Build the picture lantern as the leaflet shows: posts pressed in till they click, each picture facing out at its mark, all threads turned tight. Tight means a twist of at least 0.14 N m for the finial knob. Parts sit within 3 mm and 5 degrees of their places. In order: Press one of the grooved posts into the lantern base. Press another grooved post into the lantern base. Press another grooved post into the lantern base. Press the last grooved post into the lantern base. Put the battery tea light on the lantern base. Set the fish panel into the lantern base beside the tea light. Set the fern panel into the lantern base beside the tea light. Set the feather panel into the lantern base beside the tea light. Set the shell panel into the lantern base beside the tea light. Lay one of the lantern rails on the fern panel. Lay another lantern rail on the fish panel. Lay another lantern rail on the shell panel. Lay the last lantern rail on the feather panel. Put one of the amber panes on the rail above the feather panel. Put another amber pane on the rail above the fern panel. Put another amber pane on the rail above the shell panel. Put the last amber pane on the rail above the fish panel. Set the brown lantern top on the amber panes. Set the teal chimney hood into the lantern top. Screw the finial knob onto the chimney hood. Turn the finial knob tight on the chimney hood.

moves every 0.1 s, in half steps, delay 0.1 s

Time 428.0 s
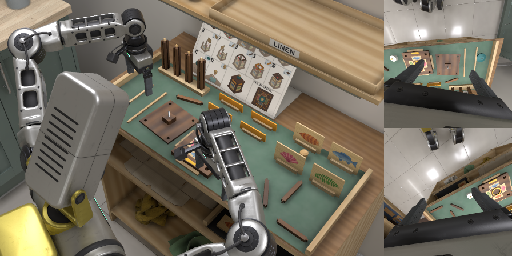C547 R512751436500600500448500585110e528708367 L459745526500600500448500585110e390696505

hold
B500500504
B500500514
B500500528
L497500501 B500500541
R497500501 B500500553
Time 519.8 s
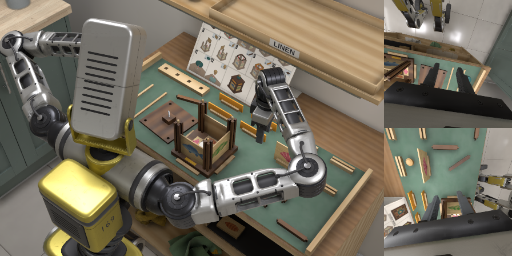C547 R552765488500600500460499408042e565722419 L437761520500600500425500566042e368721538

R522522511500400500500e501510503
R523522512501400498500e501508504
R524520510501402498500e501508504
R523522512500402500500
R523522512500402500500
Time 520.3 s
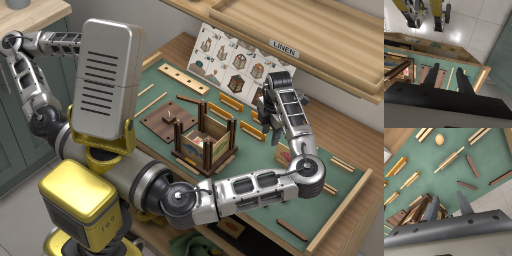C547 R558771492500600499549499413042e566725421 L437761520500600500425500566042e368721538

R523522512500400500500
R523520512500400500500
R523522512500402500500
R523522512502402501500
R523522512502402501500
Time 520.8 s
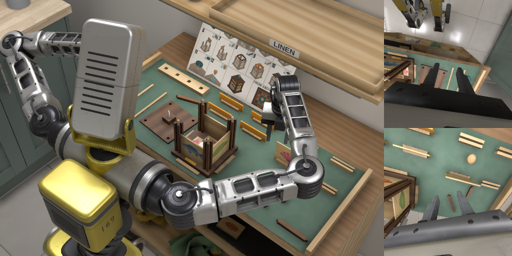C547 R565776495501600499599499487042e566729423 L437761520500600500425500566042e368721538

R523520512501404498500
R522520511501414498500
R520518511500426500500e498504512
R516518509499446502500e498500514
R510514508499466502500
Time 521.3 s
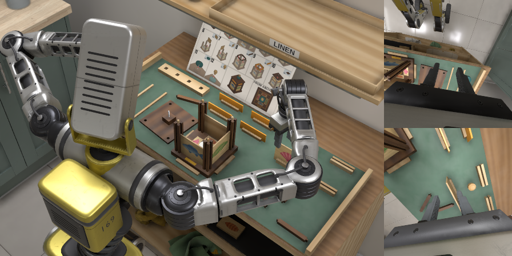C547 R571782498500600500577499564042e566732426 L437761520500600500425500566042e368721538

R505508504500482500500
hold
hold
hold
hold
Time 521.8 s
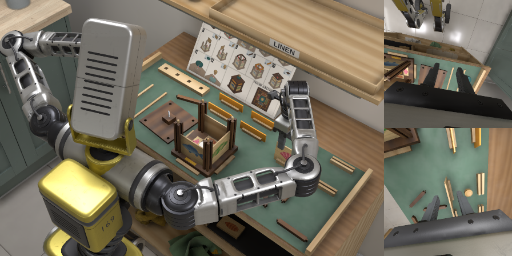C547 R572784499500600500565500576042e565732427 L437761520500600500425500566042e368721538

R508516494
R512534489
R512544489
R506542494
R503534499
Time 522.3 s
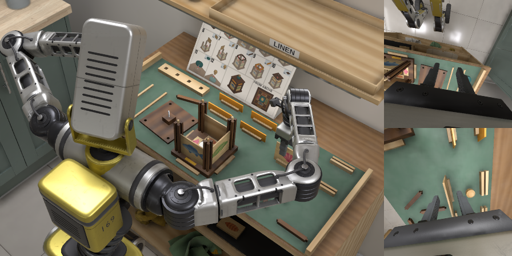C547 R574791497500600500565500576042e566735426 L437761520500600500425500566042e368721538

R500526500500500500470
R500514500
hold
hold
R500500500500500500488
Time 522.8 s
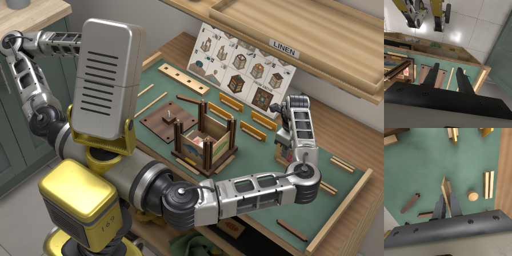C547 R574796497500600500565500576012e566737425 L437761520500600500425500566042e368721538

hold
R500498500
R500480500
R496460501500502500500
R479446506500512500500
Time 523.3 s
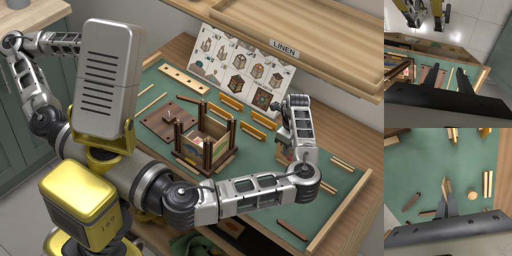C547 R574793497500600500565500576003e566737425 L437761520500600500425500566042e368721538

R460436512502526501500
R437426519502542501500
R419416524502556501500
R409412527502562501500
R407414526502564501500
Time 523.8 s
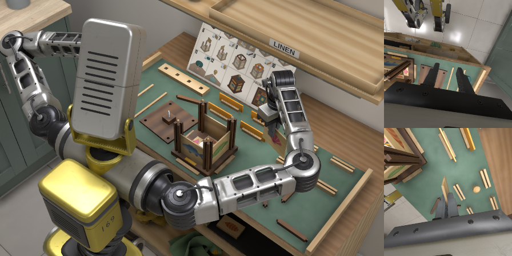C547 R559773502500600502588499548003e565729428 L437761520500600500425500566042e368721538

R407416526504564499500e477448539
R409418527504562499500e471446543
R418432526502556501500e469456544
R424450527502550501500e467462544
R413470533502550501500e461468548
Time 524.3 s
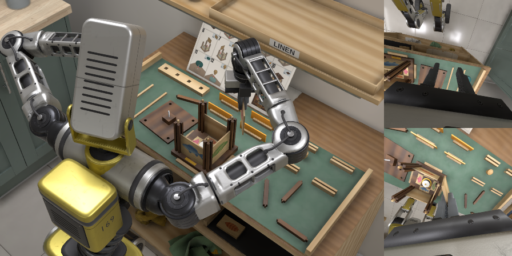C547 R535753509502600504600498495003e558716439 L437761520500600500425500566042e368721538

R399486538504554501500e454472556
R391498542504558501500
R394500541504558501500
R408508535504548501500
R430512527502536501500
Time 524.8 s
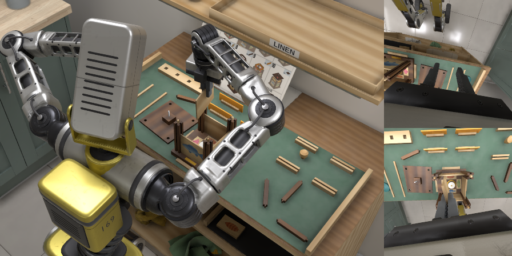C547 R507750519504600505585499447003e545709455 L437761520500600500425500566042e368721538

R459518516502522501500
R481520506502512501500
R496514501
R499506502
hold
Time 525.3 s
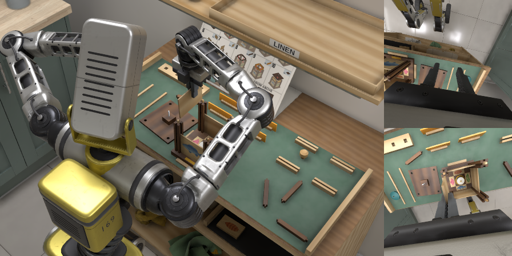C547 R500754522505600506576500435003e538709461 L437761520500600500425500566042e368721538

R500500500
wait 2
R500506500
R499514502499498502500
R499516502
R500514500
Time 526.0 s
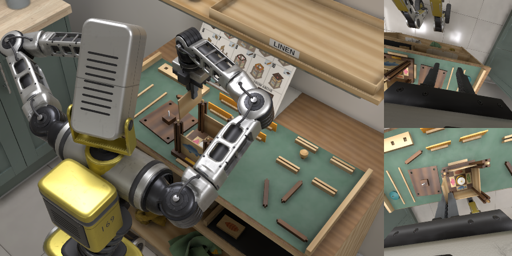C547 R499756522504600505576500435003e539710461 L437761520500600500425500566042e368721538

R497510497
R496510494
R497508497
R498508499
R500510500497500501500
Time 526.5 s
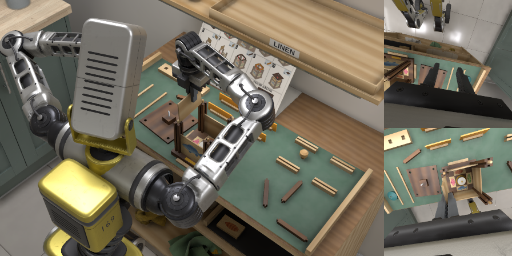C547 R499759522504600506576500435003e539711461 L437761520500600500425500566042e368721538

R501510503495500503500
R501506503
hold
R500500500499500502500
hold
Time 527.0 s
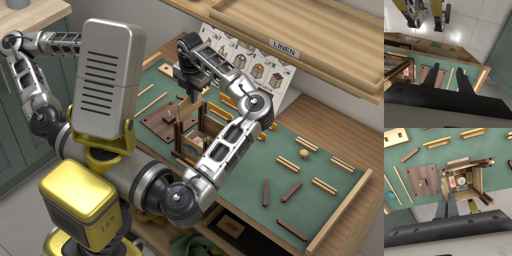C547 R499760522503600503576500435003e539712462 L437761520500600500425500566042e368721538

R500500500
R501506503499500502500
R501512503497500503500
R501522503494500504500
R501530503
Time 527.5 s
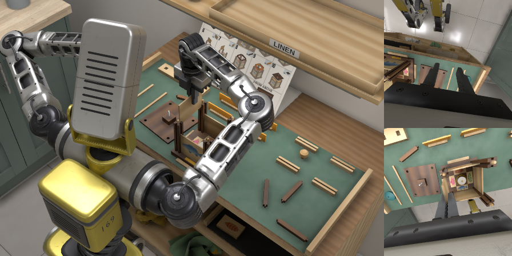C547 R499762522501600501576500435003e539713462 L437761520500600500425500566042e368721538

R501550503
R500570500
R500580500
R500578500
R500572500
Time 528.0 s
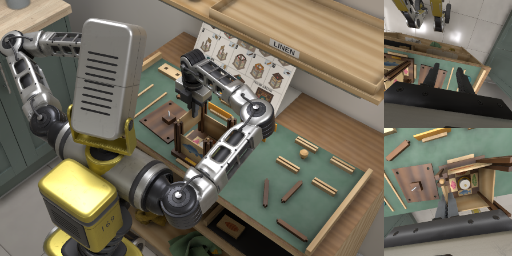C547 R500779523500600500576500435003e541721464 L437761520500600500425500566042e368721538

R500562500
R500544500
R500528500
R500514500
hold
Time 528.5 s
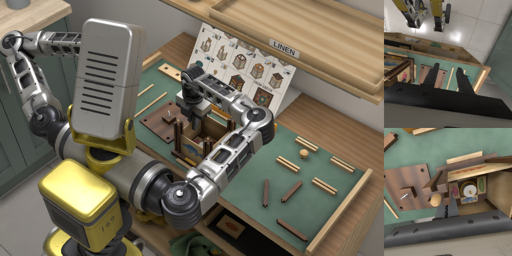C547 R500791523500600500576500435003e542728465 L437761520500600500425500566042e368721538

hold
R500504500500500500517
hold
hold
hold
R500486500
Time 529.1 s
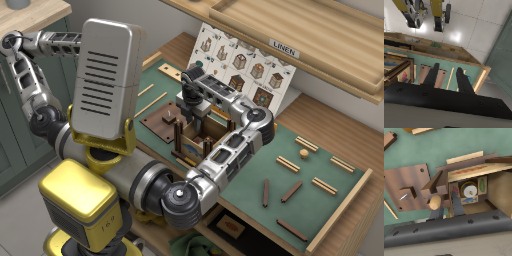C547 R500792523500600500576500436020e542729465 L437761520500600500425500566042e368721538

R500464500
R500452500500500500516
R503450499
R511458491500498500500
R526468477500494500500
